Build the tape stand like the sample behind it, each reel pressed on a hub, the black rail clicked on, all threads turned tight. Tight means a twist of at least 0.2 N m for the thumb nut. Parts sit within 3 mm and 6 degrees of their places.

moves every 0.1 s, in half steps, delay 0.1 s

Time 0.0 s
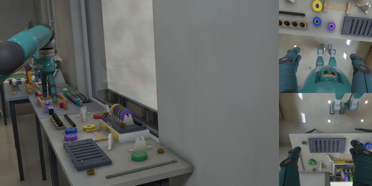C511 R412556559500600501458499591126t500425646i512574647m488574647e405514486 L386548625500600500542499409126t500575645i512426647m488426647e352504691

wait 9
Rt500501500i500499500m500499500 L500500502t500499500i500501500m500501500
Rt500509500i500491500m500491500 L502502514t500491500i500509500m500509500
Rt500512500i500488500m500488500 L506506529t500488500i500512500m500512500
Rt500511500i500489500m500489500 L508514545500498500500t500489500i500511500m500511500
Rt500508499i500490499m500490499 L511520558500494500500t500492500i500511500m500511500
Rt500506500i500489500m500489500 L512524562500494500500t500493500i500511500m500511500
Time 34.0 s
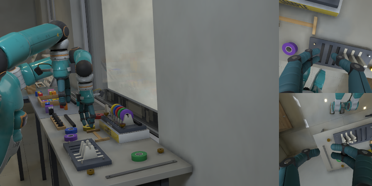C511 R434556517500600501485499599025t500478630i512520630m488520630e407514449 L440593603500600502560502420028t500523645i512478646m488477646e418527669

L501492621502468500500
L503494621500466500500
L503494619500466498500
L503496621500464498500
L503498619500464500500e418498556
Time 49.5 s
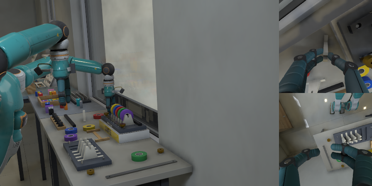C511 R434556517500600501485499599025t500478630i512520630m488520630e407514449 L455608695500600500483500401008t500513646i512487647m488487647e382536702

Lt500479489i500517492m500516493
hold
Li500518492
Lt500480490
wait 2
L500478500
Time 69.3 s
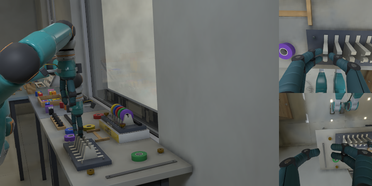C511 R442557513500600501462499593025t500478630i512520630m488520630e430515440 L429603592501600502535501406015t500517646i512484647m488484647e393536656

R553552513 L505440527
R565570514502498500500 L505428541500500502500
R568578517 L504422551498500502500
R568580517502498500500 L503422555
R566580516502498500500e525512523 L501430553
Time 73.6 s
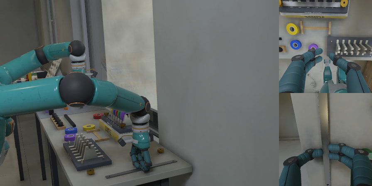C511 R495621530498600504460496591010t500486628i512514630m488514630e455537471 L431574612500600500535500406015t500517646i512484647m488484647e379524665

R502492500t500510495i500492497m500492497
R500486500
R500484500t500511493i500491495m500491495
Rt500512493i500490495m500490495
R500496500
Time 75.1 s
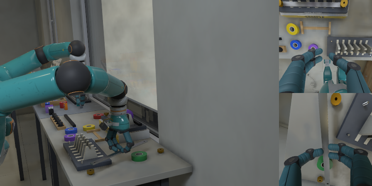C511 R471606544499600503419497559010t500487630i512514631m488514631e453528472 L431574612500600500535500406015t500517646i512484647m488484647e379523665

R413468551500430500500e503482537
R413474551500432498500
R409476553500432498500
R406480555498432500500
R404486556498434500500e503488571
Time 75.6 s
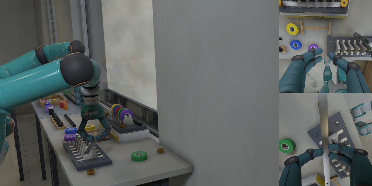C511 R446599558500600502400500497010t500487630i512514631m488514631e455524485 L431574612500600500535500406015t500517646i512484647m488484647e379523665

R409502553500442500500e501492575
R422516545500454500500e502504567
R450528528500472502500e502514549
R476534513
R494520503502500500500
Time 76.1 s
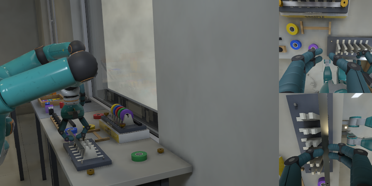C511 R429604568499600500408499462010t500487630i512514631m488514631e455526501 L431574612500600500535500406015t500517646i512484647m488484647e379524665

hold
R502500500
hold
R500500500
R498506502498500500500
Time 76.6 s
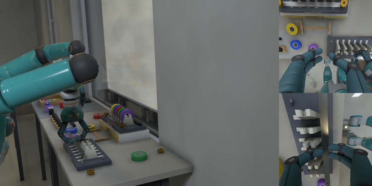C511 R429605568499600501407500462010t500487630i512514631m488514631e455526501 L431574612500600500535500406015t500517646i512484647m488484647e379524665

R498512504496500499500
R498520504
R498526502
R498522500
R500512500
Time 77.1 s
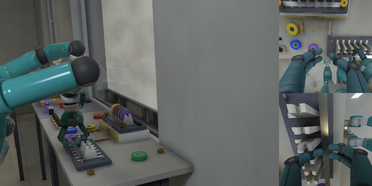C511 R428611569499600500407499462010t500487630i512514631m488514631e456529504 L431574612500600500535500406015t500517646i512484647m488484647e379524665

hold
hold
hold
R500502500
R500506500
R500508500
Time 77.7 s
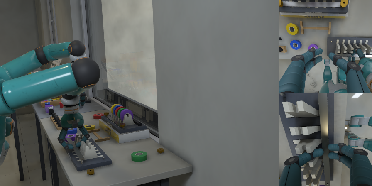C511 R428612569499600500407499462010t500487630i512514631m488514631e456530504 L431574612500600500535500406015t500517646i512484647m488484647e379524665

R500508500
R500510500
R500510500t500515489
R500496500
hold
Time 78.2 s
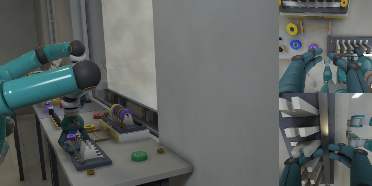C511 R428614569499600500407499462010t500487630i512514631m488514631e456531504 L431574612500600500535500406015t500517646i512484647m488484647e379524665

hold
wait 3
R500500498
R500502498
hold
R502500500
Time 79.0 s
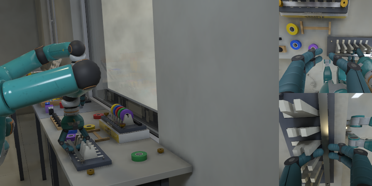C511 R428614568499600500407499462010t500487630i512514631m488514631e456531504 L431574612500600500535500406015t500517646i512484647m488484647e379524665

R501498504
R499498504
R498498504
R496500503
R496500501
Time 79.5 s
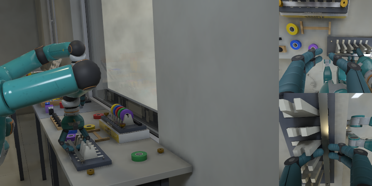C511 R428614569499600499407499462010t500487630i512514631m488514631e456531504 L431574612500600500535500406015t500517646i512484647m488484647e379524665

R496498501
R496498499
R498498498
hold
R500500502
hold
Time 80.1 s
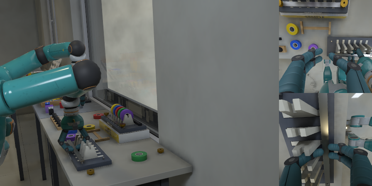C511 R428614569499600500407499462010t500487630i512514631m488514631e456531504 L431574612500600500535500406015t500517646i512484647m488484647e379524665

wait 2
R500500500
R500504500
R500508500
R500510500
R500510500
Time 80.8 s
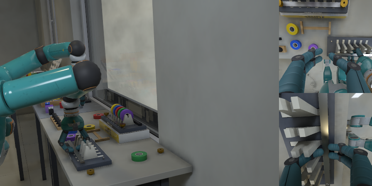C511 R428615569499600500407499462010t500487630i512514631m488514631e457533504 L431574612500600500535500406015t500517646i512484647m488484647e379524665

R500510500
R500506500
R500498500
hold
R500500500
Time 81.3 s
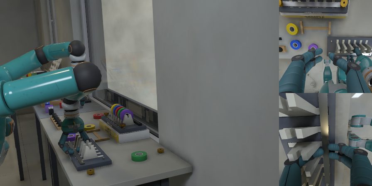C511 R428616569499600500407499462010t500487630i512514631m488514631e457533504 L431574612500600500535500406015t500517646i512484647m488484647e379524665

hold
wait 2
Rt500511492i500491496m500491496
Rt500504498i500497499m500497499
Rt500499500i500501500m500501500
Rt500498500i500502500m500502500
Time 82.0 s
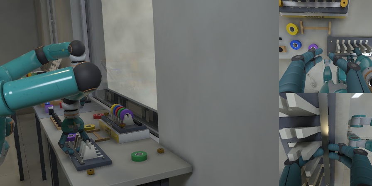C511 R428616569499600500407499462010t500487630i512514631m488514631e457533504 L431574612500600500535500406015t500517646i512484647m488484647e379524665

Rt500496500i500504500m500504500
Ri500503500m500503500
hold
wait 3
Lt500503501i500497501m500497501
Lt500517505i500483504m500483504
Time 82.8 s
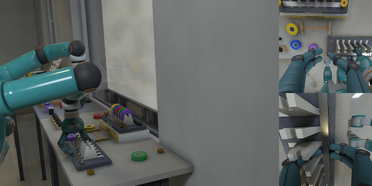C511 R428616569499600500407499462017t500483630i512517631m488517631e457533504 L431574612500600500535500406018t500519646i512483647m488483647e379524665

Lt500533505i500463504m500462504
Lt500547500i500450500m500450500
Lt500542495i500458496m500458496
hold
hold
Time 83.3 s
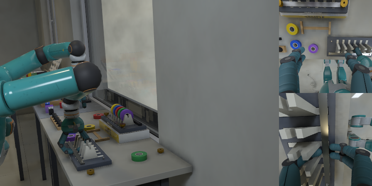C511 R428616569499600500407499462017t500483630i512517631m488517631e457533504 L431574612500600500535500406126t500572646i512429648m488428648e379524665

hold
Li500498499
Lt500501500
R500486500 L497500508t500489501i500508500m500508500
R500462500 L491500523t500487500i500512500m500511499
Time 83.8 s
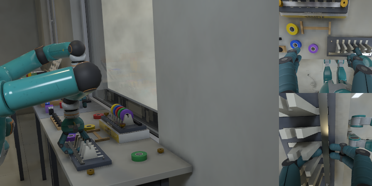C511 R428615569499600500407499462017t500483630i512517631m488517631e457533504 L431574613500600500535500406126t500572646i512428647m488429647e378524665

R511442489 L483502540500494500500i500511500m500510500
R534430468t500499500 L477508558500484500500t500493499i500510499m500510499
R557432449 L473512567500476500500t500494500i500511500m500511500
R573444431t500499500e490470404 L473514571500474502500t500494500i500511500m500511500
R580452427500502500500 L473516569500474502500t500494500i500512500m500512500
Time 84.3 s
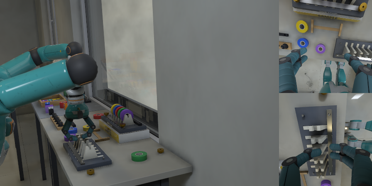C511 R441597556500600500407500462018t500482630i512517631m488517631e455524487 L424576630499600500551500414090t500556646i512449647m488448647e365526673

R582454426 L471518569500472500500t500494500i500512496m500511497
R580456425i500499499m500499499 L471516569502470500500t500493500i500512492m500511493
R580456425 L473516569502470502500t500492500i500513485m500513487
R582458426e474492436 L473518569500468502500t500491497i500511488m500512487e446500513
R582458424e475492444 L473518569500468500500t500491493i500510492m500511491
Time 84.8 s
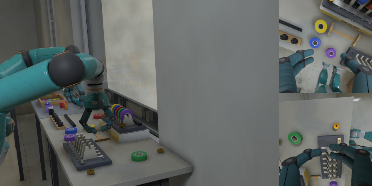C511 R464585535500600501407500463017t500482630i512516630m488516630e449522464 L416581650499600499574500433058t500544644i512469632m488469633e350528678

R580458425e478498453 L473516567502468500500t500491490i500510497m500510496
R582460426e481500461 L471520569502466502500t500488487i500506499m500508499
R580466429e485502472 L473520569500466500500t500489490i500505500
R573468435e488500480 L473518569500466500500t500492494
R559478445498500498500e493500489 L471518569502466502500t500494498i500502500
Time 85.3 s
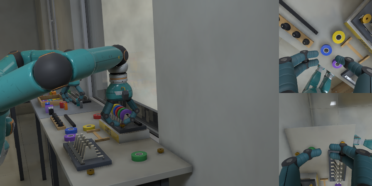C511 R485575516500600501407500463017t500482630i512516630m488516630e444522454 L409587669498600499592501460034t500529630i512477631m488478631e337529680

R543488461 L471518569502466502500t500495500
R525496477 L473520567500466500500t500495500
R509500491 L473520567500466500500
L473520567502466500500
L473520567502468502500
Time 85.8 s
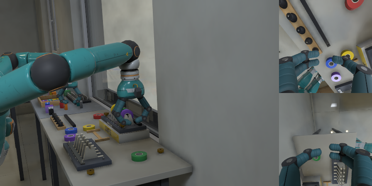C511 R490574512500600500407501463017t500482630i512516630m488516630e443523453 L402592688498600499600502492028t500523629i512478631m488478631e329530680

R500500500 L473520569502468502500
L473520567502468500500
L473520567502470500500
L471520567502472500500
L473522567500474500500
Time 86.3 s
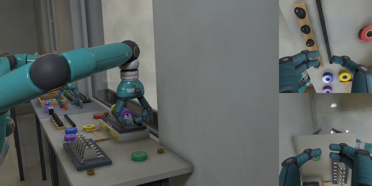C511 R490574512501600500407501463017t500482630i512516630m488516630e443523453 L394598707497600499598503521028t500523629i512478631m488478631e327531680

L473522567500474500500
L476522563502476502500
L477522558502482502500
L482520544502488500500
L486516530
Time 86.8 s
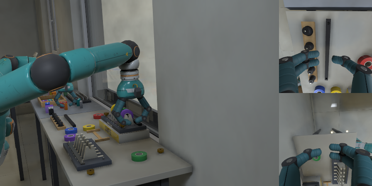C511 R490574512501600500407501463017t500482630i512516630m488516630e443523453 L389603721497600498593504537028t500523629i512478631m488478631e329534681

L492510519
hold
hold
hold
L507506489i500501499m500502499
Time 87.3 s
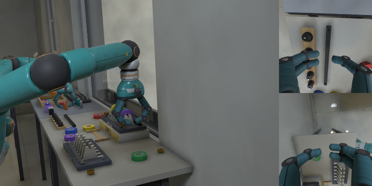C511 R490574512501600500407501463017t500482630i512516630m488516630e443523453 L387604724497600499593504537028t500523629i512478631m488478631e330534681

L515516476t500496498i500505498m500505498
L523526463498498504500t500499499i500502499m500502499e512498500
L526532455497498506500t500495497i500505498m500505498
L526534455497500506500t500500501i500500501m500501500
L519538464t500496499i500503499m500504499
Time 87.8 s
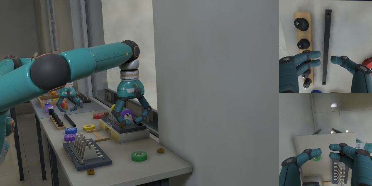C511 R490574512501600500407501463017t500482630i512516630m488516630e443522453 L393612714493600497592507538020t500519627i512482629m488482629e333535681

L510532481t500502502i500498502m500498502
L503526492i500498501
L500520498m500497501
L500516500
L502512502
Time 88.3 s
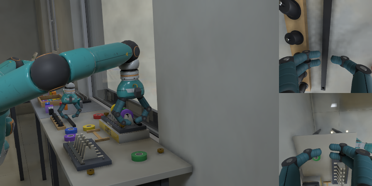C511 R490574512501600500407501463017t500482630i512516630m488516630e443522453 L395618711493600497592508538023t500521629i512480630m488481631e335537682

L504510502
L506508503502500498500
L506506503502500496500
L506504501
L506506503501500496500
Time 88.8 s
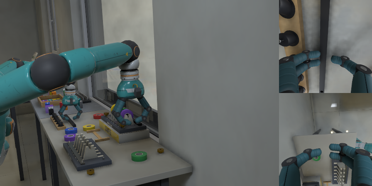C511 R490574512501600500407501463017t500482630i512516630m488516630e443522453 L396620712495600498592506538024t500521629i512480630m488480630e336537682

L506508503
L502508502502500498500
L500504500502500498500
hold
hold
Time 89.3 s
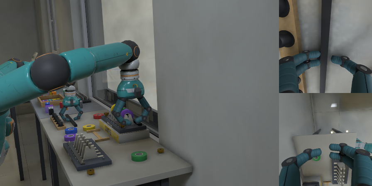C511 R490574512501600500407501463017t500482630i512516630m488516630e443522453 L397622712497600499592503538024t500521629i512480630m488480630e335538682

hold
L500502500
L500504500
L500508500
L500500500
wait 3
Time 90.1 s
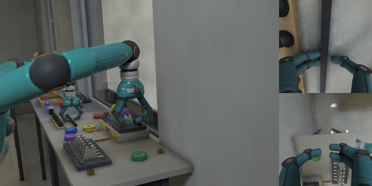C511 R490574512501600500407501463017t500482630i512516630m488516630e443522453 L397622712497600499592503538024t500521629i512480630m488480630e335538682

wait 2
L500498500t500497500i500501500m500501500
L500496500498500500500t500492497i500505498m500505498
Lt500485492i500511495m500511495
Lt500479487i500518491m500517491
Lt500503502i500499501m500499501
Lt500494497i500506498m500506498
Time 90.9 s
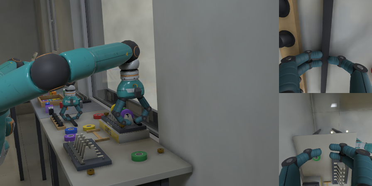C511 R490574512501600500407501463017t500482630i512516630m488516630e443522453 L397621712497600498592504538012t500514627i512485629m488485629e335538682

Lt500485490i500513493m500514493
Lt500480485i500518490m500518490
hold
Lt500479485i500519490m500519490
L500502500t500478484i500520489m500520489
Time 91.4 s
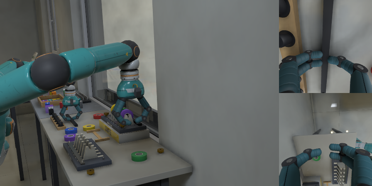C511 R490574512501600500407501463017t500482630i512516630m488516630e443522453 L397621712497600498592504538010t500513627i512486629m488486629e335538682

hold
L500498498
L503478490500506500500
L511452475500514500500
L521438444500532500500
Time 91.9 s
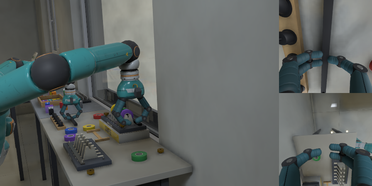C511 R490574512501600500407501463017t500482630i512516630m488516630e443522453 L398616709497600498594503533010t500513628i512486630m488486630e334536682

L533438415498552498500
L539446400498564498500
L539458396498568500500
L541468396498568500500
L541474398498570500500
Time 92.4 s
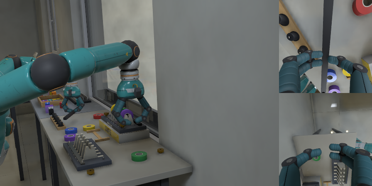C511 R490574512501600500407501463017t500482630i512516630m488516630e443522453 L409602680498600500595502469010t500513628i512486630m488486630e335533681

L539480400498570498500e539492497
L537482402498570498500
L536484404498570500500
L536488408498568500500
L538490406498570500500
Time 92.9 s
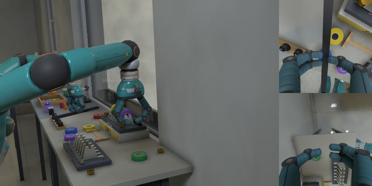C511 R490574512501600500407501463017t500482630i512516630m488516630e443522453 L419597653499600500555501416010t500513628i512486630m488486630e348532680

L536490406498570500500
L536492406498570498500
L536494408500570498500e571502477
L536496408500568500500e576498469
L536496404500568500500e579502464
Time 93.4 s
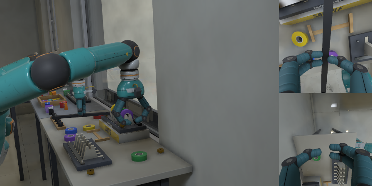C511 R490574512501600500407501463017t500482630i512516630m488516630e443522453 L427596630500600501497501400010t500513628i512486630m488486630e368533674

L539498402500570500500e580504458
L539500402500570498500
L539504398500568498500
L542506394500568500500
L542510390500568500500t500478482
